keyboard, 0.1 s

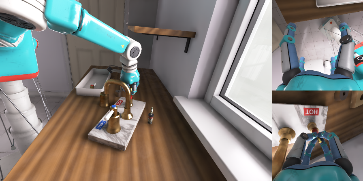R -3 274 550, 8 95 31, 84 -23 48, 6, tips 0 -9 123, 10 0 123, 0 11 124, -10 0 123. L -425 81 1017, 0 100 0, 67 0 -74, 126, tips 0 73 123, 73 0 123, 0 -73 123, -73 0 123. Base. Camera 379, 4 44 90, 100 -9 0

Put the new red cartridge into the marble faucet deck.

R> z6 thumb 0 -2 0 index 2 0 0 middle 0 2 0 ring -2 0 0
